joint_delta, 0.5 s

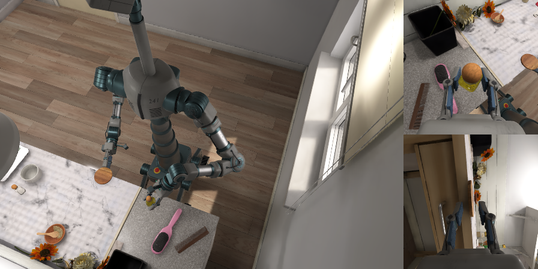R joints -41 18 -7 108 0 23 101, 305 -216 5, 96 28 -5, 6 -3 100, 34. L joints 19 44 -21 134 -134 73 14, 456 160 214, 60 -46 -65, -59 -80 1, 42. Torso joints 417. Base. Camera 716 515 1510, -46 -17 -87, -34 94 0

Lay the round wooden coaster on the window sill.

R529488496475488517478500 L500500500500500500500490
